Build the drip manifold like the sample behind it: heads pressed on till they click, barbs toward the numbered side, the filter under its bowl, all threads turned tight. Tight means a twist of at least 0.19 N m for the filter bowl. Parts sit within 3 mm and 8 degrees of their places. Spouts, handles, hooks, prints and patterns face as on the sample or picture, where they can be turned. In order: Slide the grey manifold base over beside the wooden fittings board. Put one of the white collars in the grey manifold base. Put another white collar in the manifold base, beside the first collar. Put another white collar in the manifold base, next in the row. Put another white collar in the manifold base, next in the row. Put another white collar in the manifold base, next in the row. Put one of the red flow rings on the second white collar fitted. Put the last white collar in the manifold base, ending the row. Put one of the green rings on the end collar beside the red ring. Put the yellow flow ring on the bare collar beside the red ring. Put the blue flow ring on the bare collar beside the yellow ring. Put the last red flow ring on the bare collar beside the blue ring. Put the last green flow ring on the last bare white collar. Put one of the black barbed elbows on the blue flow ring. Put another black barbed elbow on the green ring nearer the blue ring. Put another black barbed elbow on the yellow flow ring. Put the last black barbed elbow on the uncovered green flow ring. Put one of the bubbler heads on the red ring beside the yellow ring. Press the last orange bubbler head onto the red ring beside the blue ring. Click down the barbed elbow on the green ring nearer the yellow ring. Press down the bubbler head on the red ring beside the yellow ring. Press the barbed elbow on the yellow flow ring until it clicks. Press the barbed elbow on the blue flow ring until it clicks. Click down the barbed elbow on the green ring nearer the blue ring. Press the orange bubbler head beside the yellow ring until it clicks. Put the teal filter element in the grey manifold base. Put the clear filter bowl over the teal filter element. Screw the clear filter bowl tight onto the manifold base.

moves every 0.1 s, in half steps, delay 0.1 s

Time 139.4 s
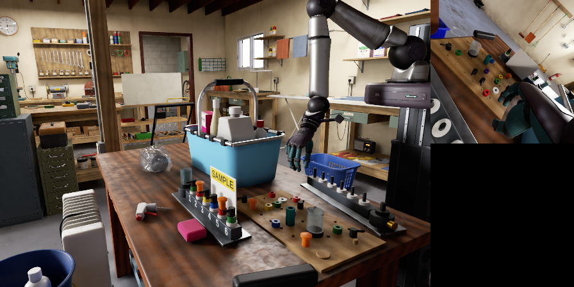C513 R573580499501600500420500440037t515521625i524573625m506572625r490540566l479539559e596441527

R399500477499532502500
R419508480499526502500
R437520486499520502500
R460536492502512501500
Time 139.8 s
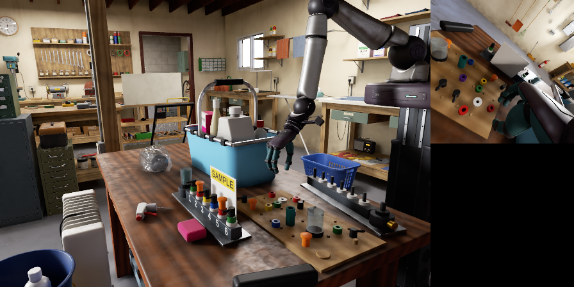C513 R555580494501600500410500456037t515521625i524573625m506572625r490540566l479539560e595442519

R476548496502508501500
R490556500
R496554499
R500546500
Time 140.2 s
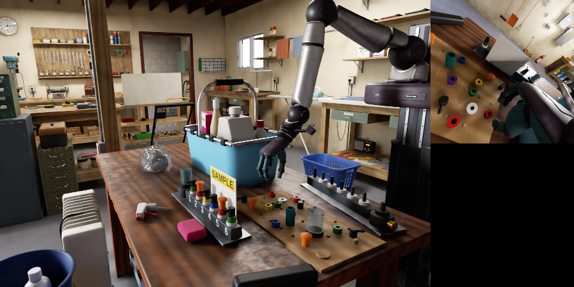C513 R549587493501600500407501462037t515521625i524573625m506572625r490540566l479539560e592450515

R502536501
R502522501
R502512501
R502504501
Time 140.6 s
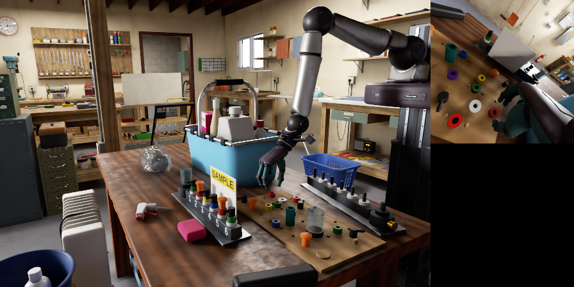C513 R549594493500600500407500462037t515521625i524573625m506572625r490540566l479539560e590456514

hold
hold
hold
R503506499t500503499i500499500m500499499
R501512498t500508499i499497500m500497499r500500498l500500498
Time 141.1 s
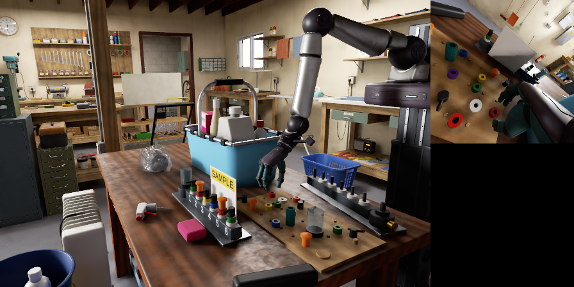C513 R549595493500600500407500462037t515521625i524573625m506572625r490540566l479539560e589457514

R501522498t500502500i499500500m500499500r499500500l501500500
R500526500t500505499i500498500m500497500r500500499l501500499
R502524501t500501500i500499500m501500500r500500501l500500501
R502520501t500505499i500496500m500498500r500500499l500500499
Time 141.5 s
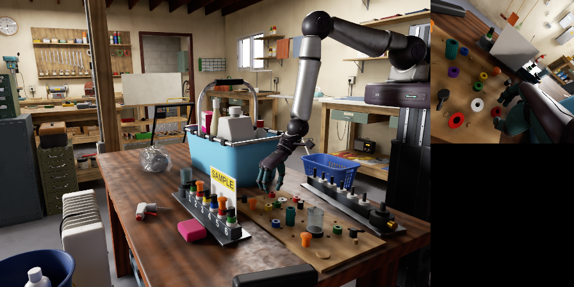C513 R549598493500600500407500462030t515526624i523571625m506570625r490540566l479539559e589460513

Rt500496501i500499501m500500501r500500501l500500501
Ri501500500
R503502499i500501500m500501500
R503500499
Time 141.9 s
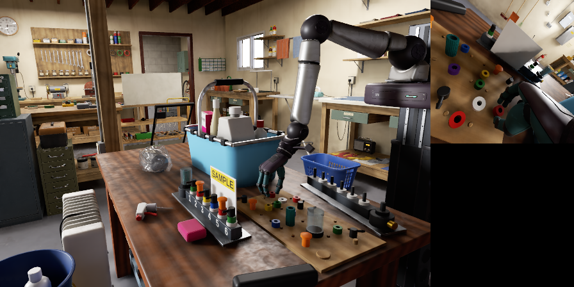C513 R549601493500600500407500462029t515525624i524569626m506569626r490540566l479539560e588463513

hold
hold
R502500501t500506500i500495500m500495500
R500502500
Rt500506500i500495500m500495500
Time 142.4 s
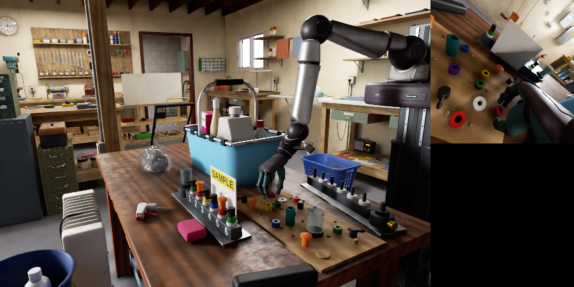C513 R549601492500600500407500462029t515525625i523568626m506569625r490540566l479539560e588463513

Rt500505500i500495500m500495500
Rt500504500i500495500m500495500
Rt500502500i500499500m500499500
R502494501t500506498i500498499m500499499r500500499l500500499
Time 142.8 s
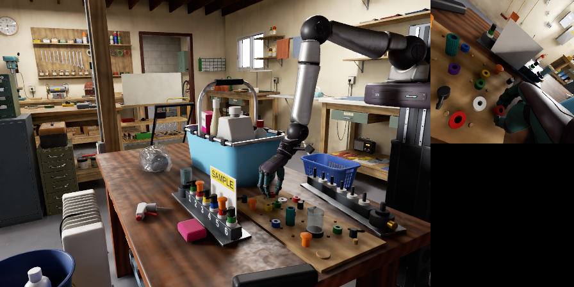C513 R549601492500600500407500462019t515530625i524563626m506564626r490540566l479539560e588463513

R503488499t501511496i499496498m500497498r500500497l500500497
R504470501t501512496i499494498m500495498l501500497
R508450498500498500500m500495498r500500497
R522426493500492500500i499493498m500494498r500500497l501501497
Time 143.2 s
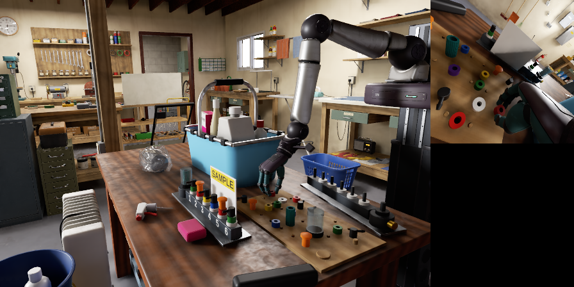C513 R549600492500600500407500462017t515532624i524563625m506564625r490540564l479539557e588461513

R539412486500488500500r500500497
R564406474500480500500r500500497l500500498
R584410466500474500500r500500497l500500498
R602424458500468500500
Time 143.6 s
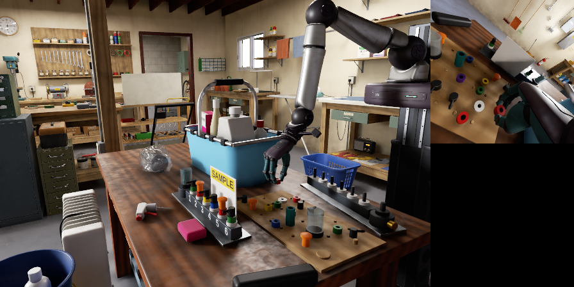C513 R555586490500600500410500457017t515532624i524563625m506563625r490540560l479540554e593448513

R614438455500466500500r500501498l500501498
R621456452498462499500
R626470451498462499500
R627484449498460499500t502511497r499501499l500501499
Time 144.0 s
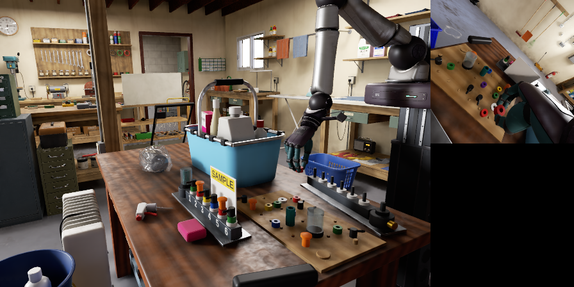C513 R573575483500600500420500440017t515532624i524563625m506563625r490541558l479541552e599436511

R626492451500462500500
R617496454500464500500
R606498459501468498500r500501499
R589498466499472497500
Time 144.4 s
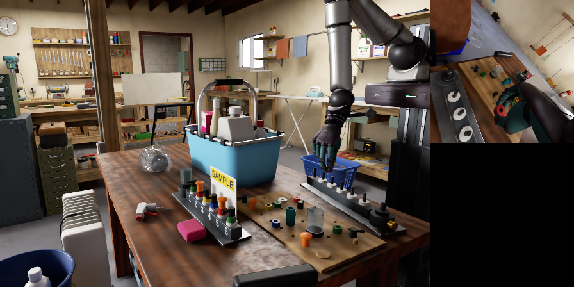C513 R594573474499600500436500423017t516531624i524563625m506563625r490541557l478542551e602434505

R571500474498478499500
R547500484498486499500
R531502490500492500500
R515506496500496500500
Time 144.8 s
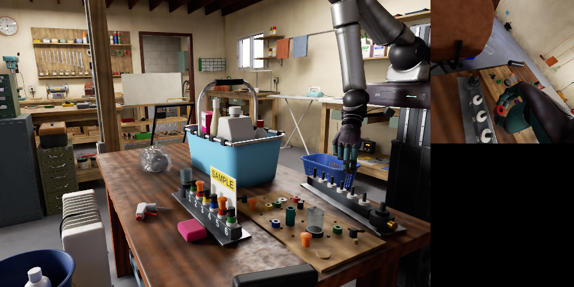C513 R607572469500600500447500415017t516531624i524563625m506563625r490542556l478542551e603435499

R508514498
R502520501
R502522501
R501516503
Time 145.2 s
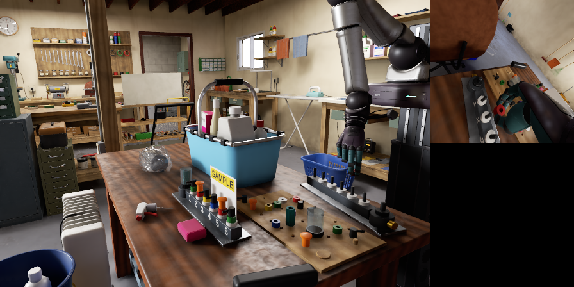C513 R609575468500600500449500414017t516531624i524563625m506563625r490542556l478542551e602437497

R501510503
hold
R502502501
hold
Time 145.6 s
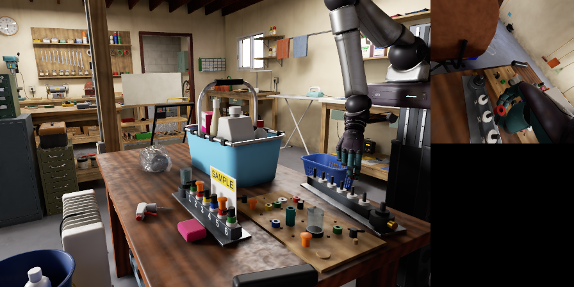C513 R609577468500600500449500414017t516531624i524563625m506563625r490542556l478542551e600440496

hold
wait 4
R501508503
R501518506
R501526506
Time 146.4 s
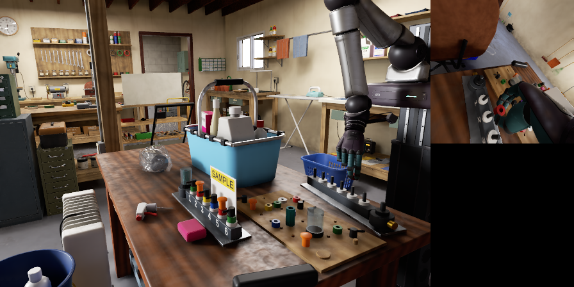C513 R609577468500600500449500414017t516531624i524563625m506563625r490542556l478542551e600440496

R501530506
R502528504
R502524501
R502520501
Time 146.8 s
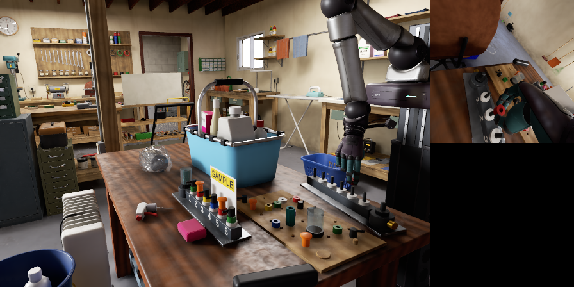C513 R609582469500600500449500414017t516531624i524563625m506563625r490542556l478542551e598446495

R502522501
R501526503
R501532503
R502530501
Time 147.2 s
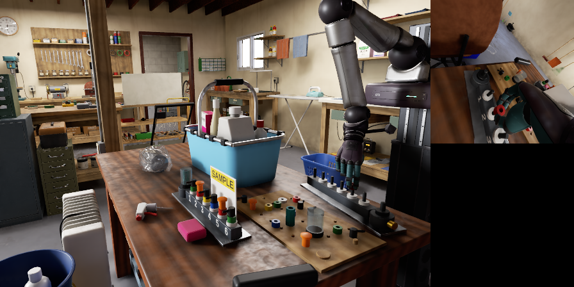C513 R609586469500600500449500414017t516531624i524563625m506563625r490542556l478542551e596451494

R502524501
hold
R501506503
Re496504509
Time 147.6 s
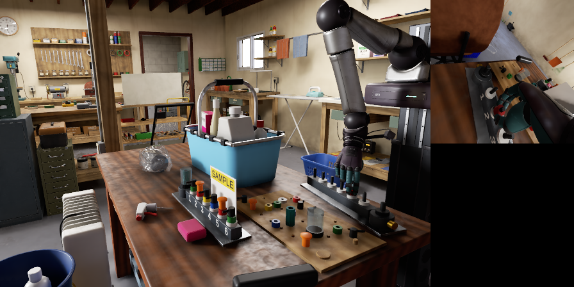C513 R609591469500600500449500414017t516531624i524563625m506563625r490542556l478542551e594456493

hold
hold
hold
R502498501t501505499i499497499m500497499
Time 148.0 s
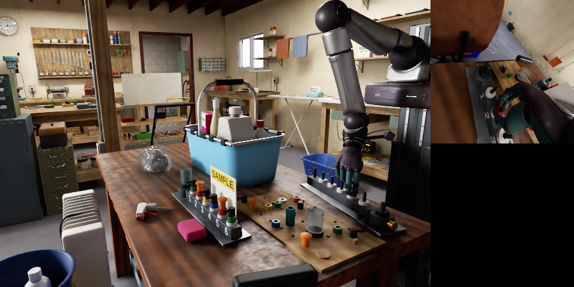C513 R609591469500600500449500414017t516531624i524563625m506563625r490542556l478542551e594456494

R502496501t499500500i500499500m500499500
Rt500498500i500502500m500502500
R502496501t500496500i500504500m500504500
R502492501t500491500i500510500m500510500r500499502l500499501
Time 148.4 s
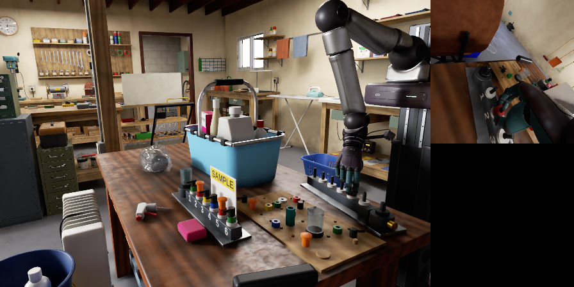C513 R609591469500600500449500414019t515530624i524564626m506564625r490542556l478542551e594456494

R499486502i500508500r500497503l500499503
R496470502500504500500m500505500r500499506l500499503
R492456504500508500500r500500504l501499506
R481448506500516500500r500500503
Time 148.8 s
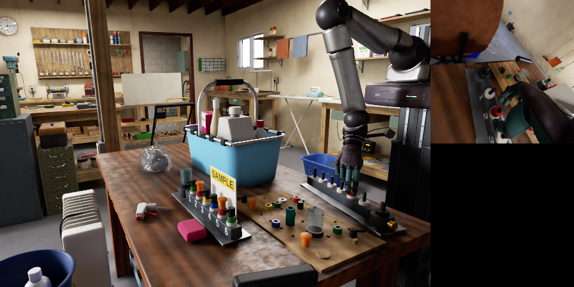C513 R609589469500600500448500414037t515521624i524573625m506573625r490540560l478541554e595453495

R472450510500526500500r500500502l501499504
R460464512500534500500r500500502
R454478514500542500500r500500502
R449490514500546500500r500500502
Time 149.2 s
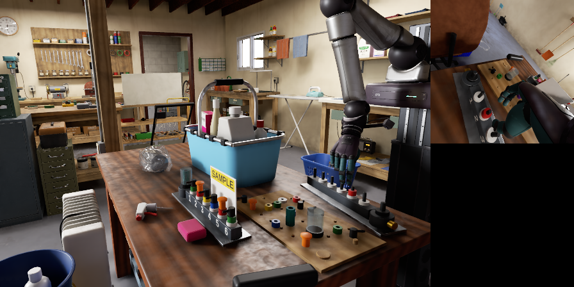C513 R604581470500600500437500422038t515521624i524573625m506573625r490540564l479539559e598444497

R447494514500546500500
R447498514500546500500
R448498515500548500500
R447498514501548503500
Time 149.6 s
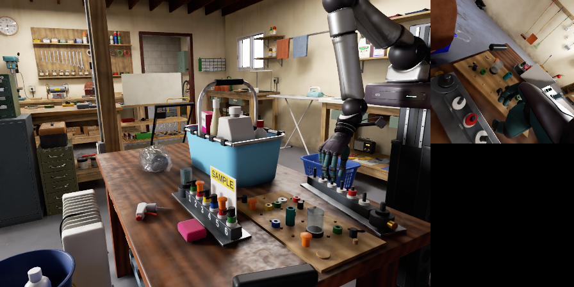C513 R595579472501600500419501442038t515521624i524573625m506573625r490540566l479539559e599442496

R447498514501548503500
R447498514502546501500
R447498514500546500500
R445498516500548500500
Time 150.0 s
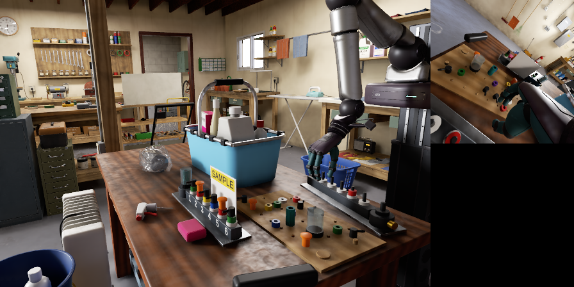C513 R586579474500600500406500467038t515521624i524573625m506573625r490540566l479539559e601441493

R447498517500548500500
R447498514500548500500
R447498514500546500500
R447500514502546501500
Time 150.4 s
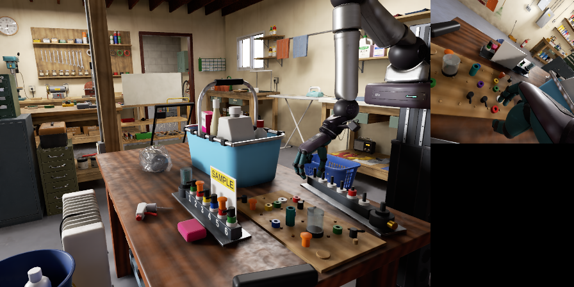C513 R577579476501600500400500491038t515521624i524573625m506573625r490540566l479539559e603440489

R447500514502548501500
R448500515502548501500e514508461
R448498515500546500500e513510467
R451498515500544500500e509512472
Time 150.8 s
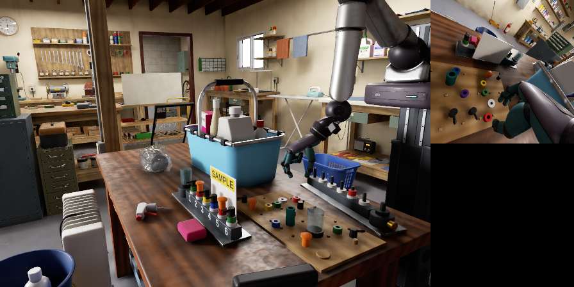C513 R567579479500600500403500523038t515521624i524573625m506573625r490540566l479539559e606441482

R455500513500540500500e504516476
R464510509500532500500e497522483
R473520508500526500500
R483538507499518502500
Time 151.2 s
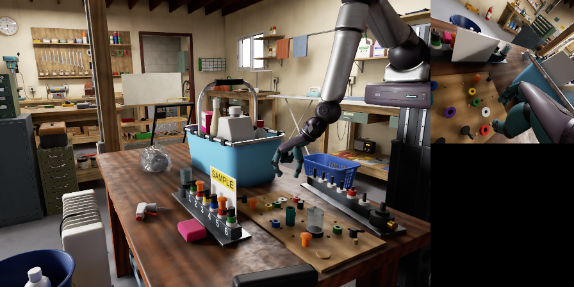C513 R559580481501600500411500545038t515521624i524573625m506573625r490540566l479539559e607443479

R488550506
R495558504500506500500
R498558503
R502550501
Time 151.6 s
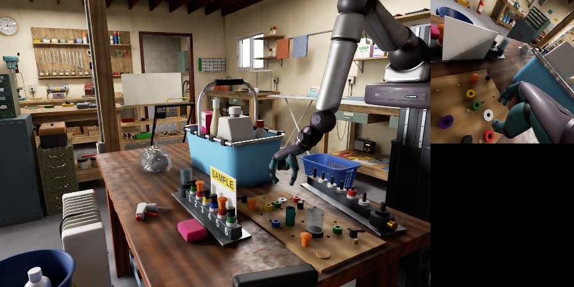C513 R556588481500600500415500552038t515521624i524573625m506573625r490540566l479539559e604451477

R503538502
R502524501
hold
R501506503
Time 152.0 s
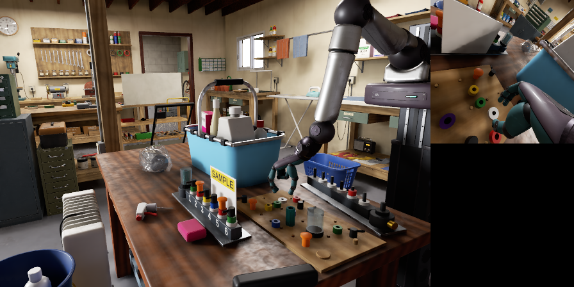C513 R556595481501600500415500553038t515521624i524573625m506573625r490540566l479539559e602458476

hold
hold
R502498501
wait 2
R502506501501500503500
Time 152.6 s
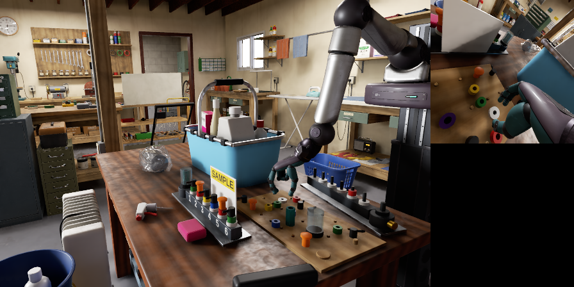C513 R556596481501600500415500553038t515521624i524573625m506573625r490540566l479539559e601459476

R502514501
R502522501
R501526503
R501526503502500501500
